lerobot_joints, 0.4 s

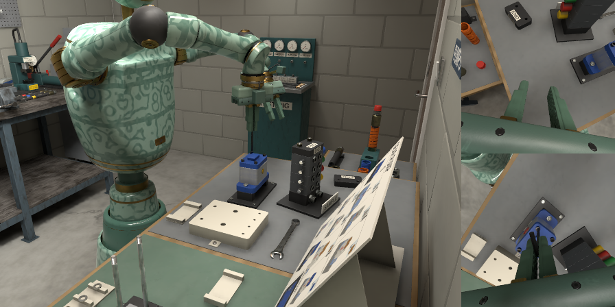R joints 119 10 -118 80 143 -86 122, 514 -41 197, -1 1 -100, 61 79 1, 5. L joints 106 55 -106 119 -127 59 24, 516 173 176, 48 -32 -82, -54 -84 0, 30. Torso joints 351. Base. Camera 908 -1000 506, -41 84 -35, 90 43 0
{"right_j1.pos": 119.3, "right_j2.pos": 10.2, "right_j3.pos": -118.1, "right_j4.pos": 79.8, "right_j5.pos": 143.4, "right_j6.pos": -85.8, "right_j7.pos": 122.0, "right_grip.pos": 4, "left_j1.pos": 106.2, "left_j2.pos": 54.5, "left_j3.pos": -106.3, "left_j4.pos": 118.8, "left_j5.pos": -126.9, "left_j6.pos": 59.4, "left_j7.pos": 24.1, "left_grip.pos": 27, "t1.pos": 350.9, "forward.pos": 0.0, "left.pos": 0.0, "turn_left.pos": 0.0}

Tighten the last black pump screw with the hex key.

{"right_j1.pos": 113.4, "right_j2.pos": 13.1, "right_j3.pos": -108.2, "right_j4.pos": 79.8, "right_j5.pos": 138.7, "right_j6.pos": -95.3, "right_j7.pos": 87.1, "right_grip.pos": 0, "left_j1.pos": 106.2, "left_j2.pos": 54.5, "left_j3.pos": -106.3, "left_j4.pos": 118.8, "left_j5.pos": -126.8, "left_j6.pos": 59.4, "left_j7.pos": 24.1, "left_grip.pos": 27, "t1.pos": 350.8, "forward.pos": -0.1, "left.pos": 0.0, "turn_left.pos": 0.0}
